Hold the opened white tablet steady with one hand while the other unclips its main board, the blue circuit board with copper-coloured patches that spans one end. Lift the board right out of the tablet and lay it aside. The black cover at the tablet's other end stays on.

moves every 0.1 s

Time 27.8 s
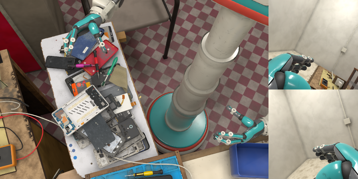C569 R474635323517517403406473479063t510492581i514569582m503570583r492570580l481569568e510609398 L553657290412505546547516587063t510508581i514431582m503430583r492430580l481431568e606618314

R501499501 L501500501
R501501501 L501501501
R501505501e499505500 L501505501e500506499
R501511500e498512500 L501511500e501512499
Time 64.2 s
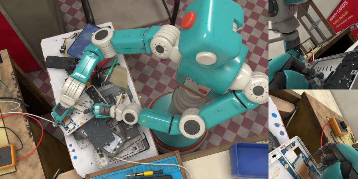C569 R439740312499600499426499433031t510503573i510559573m504528549r494527543l486526539e476710373 L462742325441575530581558513000t508471580i514468582m502466584r491464581l482470572e548718305

hold
hold
R501505500
R501510500501500499500
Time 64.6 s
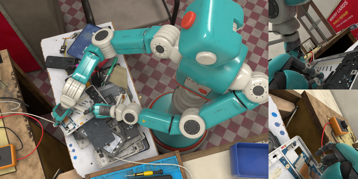C569 R439741312500600499426499433031t510503572i510559573m504528549r494527543l486526539e476711373 L462742325441575530581558513000t508471580i514468582m502466584r491464581l482470572e548718305

R501509500
R501505500
R501503501
R502502501
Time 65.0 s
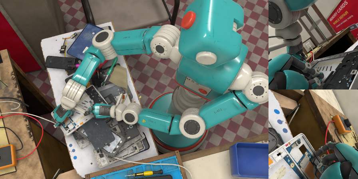C569 R439744312500600500426500433031t510503572i510559572m504528549r494527543l486526539e476712372 L462742325441575530581558513000t508471580i514468582m502466584r491464581l482470572e548718305

Ri499501500
R503501502
R504502503
R504502503i500501501
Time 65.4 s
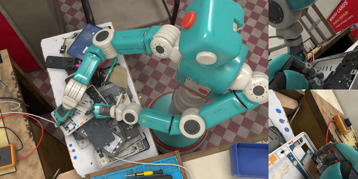C569 R440744313500600500426500433032t510503572i509560572m504528549r494527543l486526539e477712373 L462742325441575530581558513000t508470580i514468582m502466584r491464581l482470572e548718305

R503501502
R503500502
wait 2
Ri500498501
Ri500497501
Ri501497501
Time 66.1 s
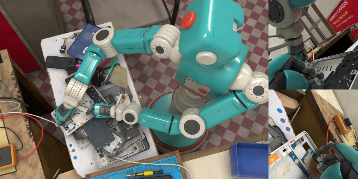C569 R440744313500600499426500433033t510503572i509561573m504528549r494527543l486526539e477711374 L462742325441575530581558513000t508471580i514469582m502466584r491464581l482470572e548718305

R502501501
R503501502i501497501
R504500502
R504500502
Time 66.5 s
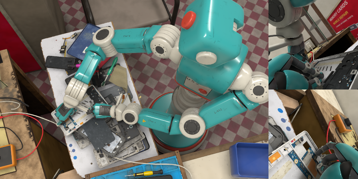C569 R441744313500600499426500433032t510503572i510560573m504528549r494527543l486526539e477711375 L462742325441575530581558513000t508471580i514468582m502466584r491464581l482470572e548718305

R503501502i500496501
R503501502
hold
hold
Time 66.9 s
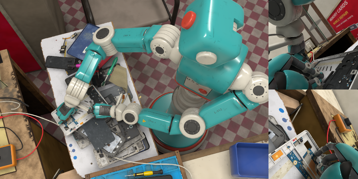C569 R441744314500600499426500433031t510503572i510558573m504528549r494527543l486526539e477711375 L462742325441575530581558513000t508470580i514468582m502466584r491464581l482470572e548718305

Ri501498500
R501501500
R500500499500500500500i501499500
R499500498499500501500
Ri500501501
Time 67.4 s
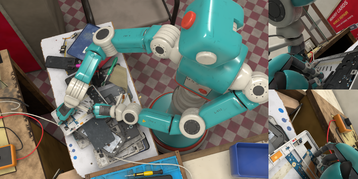C569 R441744313500600499426499433030t510503572i511557573m504528549r494527543l486526539e477711375 L462742325441575530581558513000t508471580i514468582m502466584r491464581l482470572e548718305

R500500500i500502500
Ri499502500
R501501500
hold
Rt500505500i500496500
hold
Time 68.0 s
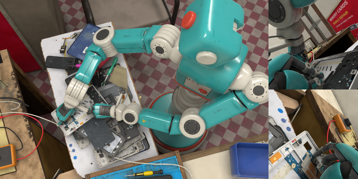C569 R441744313499600499426499433031t510503572i510559573m504528549r494527543l486526539e477712375 L462742325441575530581558513000t508470580i514469582m502466584r491464581l482470572e548718305

Ri500495500
Rt501505500i501495500
Ri501495500
Rt501504500i501495500
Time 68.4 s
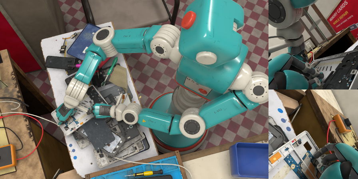C569 R441744313499600499426499433024t510507572i510553573m504528549r494527543l486526539e477712375 L462742325441575530581558513000t508470580i514469582m502466584r491464581l482470572e548718305

R501500501t500501500i500498499
Rt500505500i500495499m500500499r500500499
Rm500500498r500500498l500500498
Rt500506499i501494499
Rm500500498r500500498
Rm500500498r500500498l501500498
Rm500500498
hold
